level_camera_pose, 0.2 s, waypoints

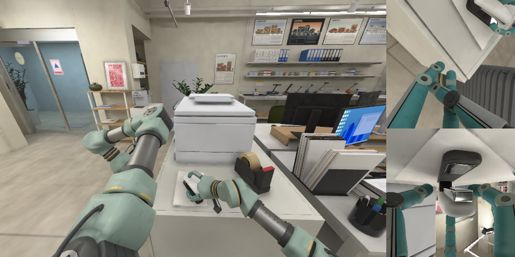R 0 462 458, -56 52 65, -82 -43 -37, 63, tips 0 -40 146, 34 20 146, -34 19 147. L -241 430 465, 61 79 1, 78 -61 -13, 26, tips 0 -34 130, 13 -13 155, -10 -5 154. Camera 512, 0 37 93, 100 0 0
R500615365444552565418457463063t500500500i500500500m500500500 L440608366561579501578439487026t500500500i500500500m500500500

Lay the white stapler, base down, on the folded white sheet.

R500615365444552564418457463067t500497500i503501500m497502500 L440608366561579501578439487027t500501500m494497501
